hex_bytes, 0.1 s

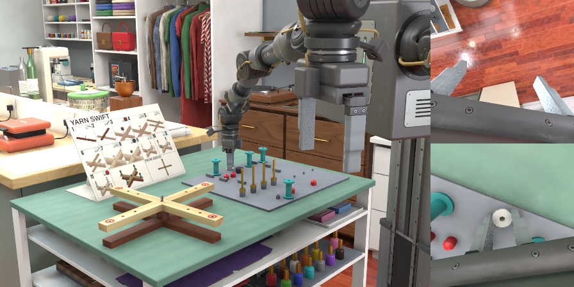R 53 579 1964, 0 100 0, 18 0 98, 29. L 149 179 674, 0 100 0, 30 0 -95, 110. Base. Camera 600, 0 24 97, 100 1 0

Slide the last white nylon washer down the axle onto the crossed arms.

7FE7FF7D3800800800FFF800800800800800800000800800800
